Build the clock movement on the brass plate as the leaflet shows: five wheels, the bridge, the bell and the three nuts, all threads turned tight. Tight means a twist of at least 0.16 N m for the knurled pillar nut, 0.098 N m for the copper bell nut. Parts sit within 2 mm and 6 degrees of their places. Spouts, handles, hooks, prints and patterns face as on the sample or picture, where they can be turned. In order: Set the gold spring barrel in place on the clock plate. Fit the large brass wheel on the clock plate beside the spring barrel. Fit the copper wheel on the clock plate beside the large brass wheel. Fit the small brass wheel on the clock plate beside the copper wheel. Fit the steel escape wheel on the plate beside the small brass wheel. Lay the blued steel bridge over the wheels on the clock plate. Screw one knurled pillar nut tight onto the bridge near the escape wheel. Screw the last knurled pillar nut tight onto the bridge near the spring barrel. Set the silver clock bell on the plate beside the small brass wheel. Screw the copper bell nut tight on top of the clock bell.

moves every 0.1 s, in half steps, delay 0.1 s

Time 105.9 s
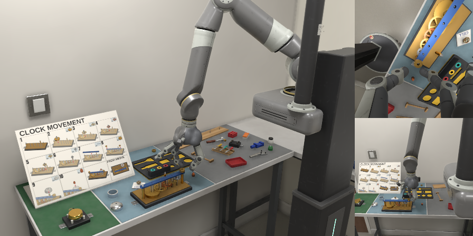C520 R509659556496600502410496543025t500475675i530625657m500523678r470624657e542497569

Rm500502500
Rm500502501
Rt500499500
R493500493499500499500
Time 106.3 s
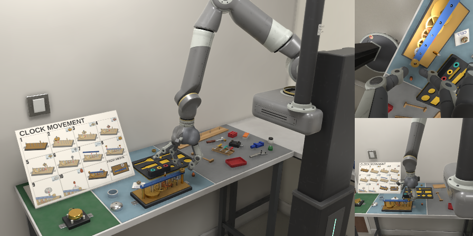C520 R508659557497600501410497543025t500474675i530625657m500523678r470624657e542498570

R488500484499500496500e495510515
R487498480499500496500e494512517
R488498481497500497500e494508511
R493500490e496506504
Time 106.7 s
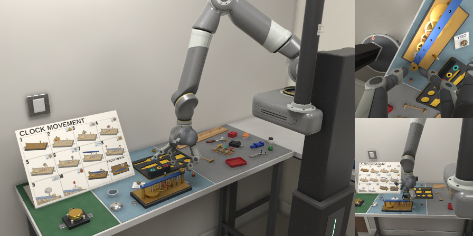C520 R506659554499600501410499543027t500474676i530625657m500524678r470624657e542499572

Re499504501
R500500500500500500500
hold
R500500500t500504500m500495499
hold
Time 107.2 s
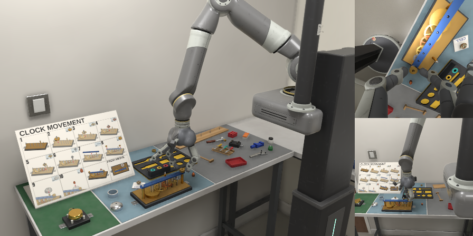C520 R505659552500600500410500543027t500474676i530625657m500524678r470624657e541500573

Rt500504500m500494500
Rt500504500m500496500
Rt500499500m500496500
Rt500504499i500499501m500493498
Rt500515494i500495504m500476489r500494505
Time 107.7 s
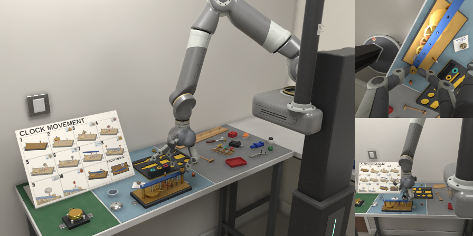C520 R505659552500600500410500543018t500477676i530625657m500518678r470624657e541500573

Rt500526488i500493506m500463479r500493506
R503502500t500527487i500493506m500462478r500493506
R503514500t500521491i500492506m500472486r500492506
R506524500501504499500i500492506m500471484r500492506
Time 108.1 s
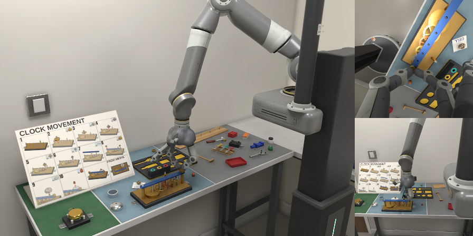C520 R505659553499600500410499543001t500486672i530619662m500511675r470619662e541500573

R506526500501524499500t500516493i500492506m500470484r500492506
R506526500499546499500t500517493i500492505m500469483r500492505
R506526500499564499500t500518492i500492505m500468482r500493505
R504526499500574497500
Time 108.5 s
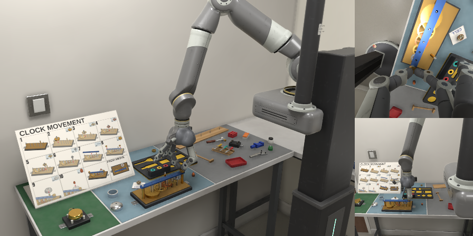C520 R505659553499600500422500562001t500486672i530608669m500511675r470608670e541499571

R504526499501580499500t500519491i500494503m500467480r500495503
R504526499501580499500t500520491i500494503m500466480r500499501
R503526497500570500500t500520490i500494503m500465479
R503526497500558500500i500494503r500499500
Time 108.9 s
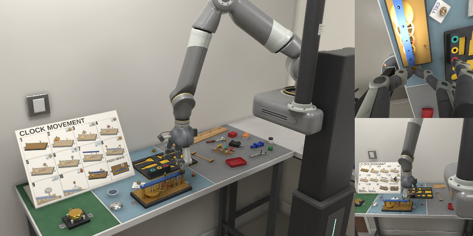C520 R505659553500600500468500595001t500486672i530601673m500511675r470605672e541499565

R503526497501536499500i500495502r500503498
hold
Ri500497501r500499500
R502526496499504499500r500498501
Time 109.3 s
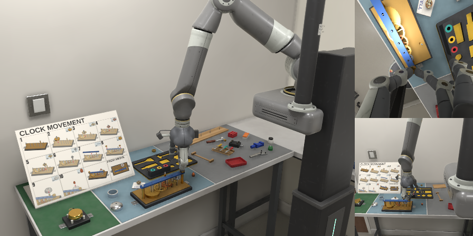C520 R505659553499600500486500599001t500486672i530596676m500511675r470607671e541498562

hold
Rr500497502
R502526496501508499500
R502526496501528499500
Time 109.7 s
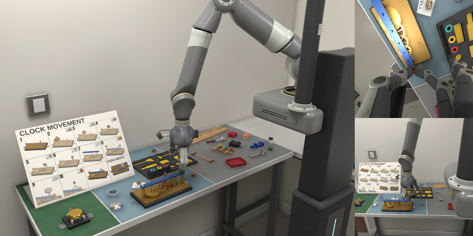C520 R505659553500600500487500599002t500486672i530595676m500511675r470603673e541498562

R503526497499548499500r500499500e486518485
R503526497499566499500e486518483
R504526496500574497500e487518474
R506526495501570499500r500498501e487518471
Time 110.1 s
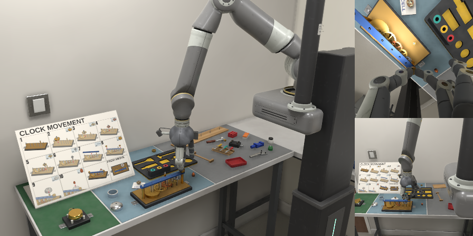C520 R505659553499600499516501599001t500486672i530595676m500511675r470601674e541498560

R507526493501560499500
R507526493500536497500r500496502
hold
hold
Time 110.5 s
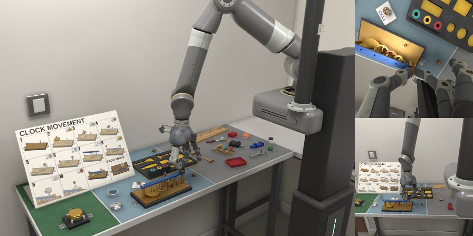C520 R504659554499600500553500585001t500486672i530595676m500511675r470599675e541498556

R509514492499504499500t500519491
R509502492t500512495i500508496m500475487r500507496
R507496490t500498501i500517491m500496498r500516490
R509492492t500490503i500523487m500510502r500523484
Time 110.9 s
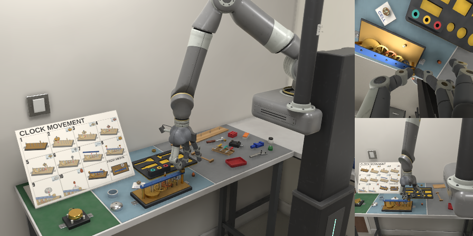C520 R504659554499600500554500584001t500487672i530598675m500511675r470600674e542497557

R507472499499500499500t500484504i500517489m500516503r500520486
R498458513500496500500i500515488m500518503
R493470525500482497500t500491502i500507494m500510502r500507494
R493490531500470497500i500508493m500503500
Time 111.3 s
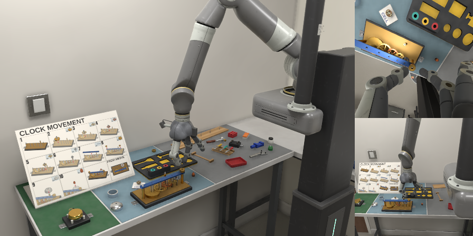C520 R505652555500600500551500586029t500474676i530617664m500526678r470623659e545493557

R489502535499464499500t500499500m500499500
R487504539499464499500r500501499
R490504545500464497500i500505496
R490504545500462497500
